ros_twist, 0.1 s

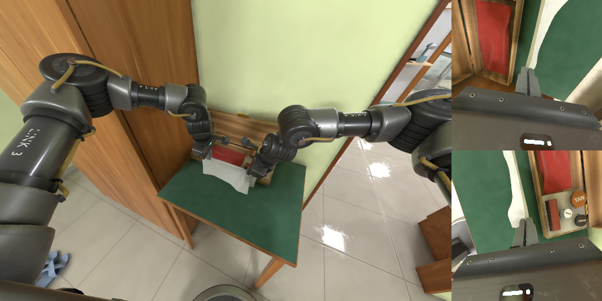R 538 -34 162, 35 29 -89, 92 -30 26, 2. L 597 143 162, 26 -3 -96, -92 31 -26, 2. Base. Camera 134 11 616, 74 9 -66, 12 -99 0

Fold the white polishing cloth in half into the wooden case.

right_twist: {linear: {x: 0.116, y: 0.199, z: 0.022}, angular: {x: -0.02, y: -0.08, z: 0.01}}
right_gripper: {position: 0.000}
left_twist: {linear: {x: 0.112, y: 0.195, z: 0.018}, angular: {x: -0.05, y: -0.13, z: 0.04}}
left_gripper: {position: 0.000}
cmd_vel: {linear: {x: 0.000, y: 0.000}, angular: {z: 0.00}}
